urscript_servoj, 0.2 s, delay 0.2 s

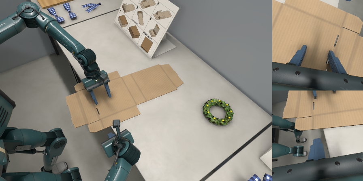R joints 52 65 -65 102 -65 62 -69, 422 -199 858, -2 70 -71, 100 3 0, 0. L joints 97 23 -112 92 -72 47 -27, 473 -11 868, 1 -43 -90, -100 -3 0, 60. Torso joints 354. Base. Camera 338 -531 1616, 31 51 -80, 86 -52 1
servoj([0.9114, 1.1284, -1.1375, 1.7866, -1.1425, 1.0906, -1.2118]) # right
rq_move(255) # right
servoj([1.6884, 0.3959, -1.9617, 1.6077, -1.2564, 0.8171, -0.4786]) # left
rq_move(115) # left
set_torso([0.354])
set_base([0.000, 0.000, 0.0000])

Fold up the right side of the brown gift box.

servoj([0.8939, 1.1135, -1.1545, 1.8281, -1.1980, 1.0046, -1.1218]) # right
servoj([1.6871, 0.3897, -1.9697, 1.6078, -1.2656, 0.8142, -0.4698]) # left
